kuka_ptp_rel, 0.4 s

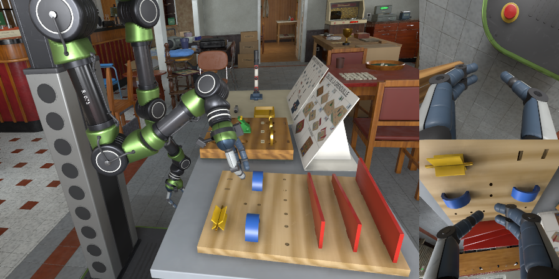R joints -11 0 126 137 109 88, 488 -217 884, 35 6 -94, -1 100 6, 19, tips 0 -18 145, 12 18 147, -12 17 146. L joints 60 -8 38 -15 -60 -34, 126 280 382, 22 -11 -97, -93 -33 -17, 40, tips 0 29 146, 12 -28 147, -12 -28 147. Torso joints 560. Base. Camera 544 -902 1284, -18 90 -40, 98 17 -7

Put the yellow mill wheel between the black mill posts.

R: PTP_REL {A1 -0.04, A2 0.05, A3 -0.07, A4 -0.03, A5 0.02, A6 0.02}
R: GRIP(18.7)
L: PTP_REL {A1 -0.03, A2 0.07, A3 -0.11, A4 0.01, A5 0.01, A6 0.03}
L: GRIP(40.1)
SET_base({forward 11.8, left -36.9, turn_left 0.02})
